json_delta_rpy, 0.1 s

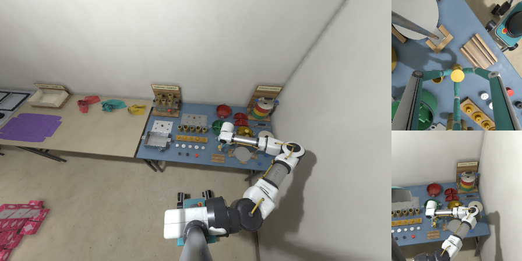R 502 -254 61, 0 0 -100, -12 99 0, 29, tips 0 -19 198, 19 12 199, -19 11 199. Base. Head -4 59. Camera 60 -14 1100, 51 -3 -86, -7 -100 0

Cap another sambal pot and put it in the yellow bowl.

{"arm": {"position": {"x": 0.0, "y": 0.1, "z": -5.1}, "grip": 0.08}}
